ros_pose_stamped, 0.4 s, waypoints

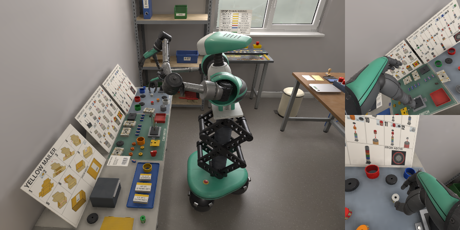R 560 -396 54, 18 34 -92, 88 -48 0, 23, tips 15 21 124, 15 73 125, 6 43 74, -10 40 66, -22 39 60. L 498 -9 420, 0 0 -100, -100 0 0, 96, tips 15 12 123, 21 -106 124, 4 -106 125, -13 -107 122, -28 -104 102. Base. Camera 264 1346 942, 6 -83 -55, -100 -6 -1
right_pose: {position: {x: 0.5600, y: -0.3959, z: 0.0542}, orientation: {x: -0.843, y: -0.501, z: -0.168, w: 0.100}}
right_gripper: {position: 0.0227}
right_thumb: {thumb_x: 0.0149, thumb_y: 0.0205, thumb_z: 0.1241}
right_index: {index_x: 0.0153, index_y: 0.0731, index_z: 0.1253}
right_middle: {middle_x: 0.0063, middle_y: 0.0433, middle_z: 0.0743}
right_ring: {ring_x: -0.0098, ring_y: 0.0401, ring_z: 0.0663}
right_little: {little_x: -0.0216, little_y: 0.0390, little_z: 0.0599}
left_pose: {position: {x: 0.4976, y: -0.0091, z: 0.4205}, orientation: {x: 0.707, y: -0.707, z: 0.001, w: 0.001}}
left_gripper: {position: 0.0960}
left_thumb: {thumb_x: 0.0151, thumb_y: 0.0120, thumb_z: 0.1231}
left_index: {index_x: 0.0211, index_y: -0.1057, index_z: 0.1242}
left_middle: {middle_x: 0.0040, middle_y: -0.1063, middle_z: 0.1253}
left_ring: {ring_x: -0.0125, ring_y: -0.1069, ring_z: 0.1216}
left_little: {little_x: -0.0281, little_y: -0.1044, little_z: 0.1022}
base: {forward: 0.0000, left: 0.0000, turn_left: 0.000}

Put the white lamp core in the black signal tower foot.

right_pose: {position: {x: 0.5619, y: -0.3901, z: 0.0445}, orientation: {x: -0.843, y: -0.501, z: -0.168, w: 0.100}}
right_gripper: {position: 0.0229}
right_thumb: {thumb_x: 0.0150, thumb_y: 0.0203, thumb_z: 0.1242}
right_index: {index_x: 0.0150, index_y: 0.0734, index_z: 0.1251}
right_middle: {middle_x: 0.0062, middle_y: 0.0437, middle_z: 0.0737}
right_ring: {ring_x: -0.0099, ring_y: 0.0401, ring_z: 0.0664}
right_little: {little_x: -0.0214, little_y: 0.0391, little_z: 0.0600}
base: {forward: 0.0000, left: -0.0002, turn_left: 0.000}
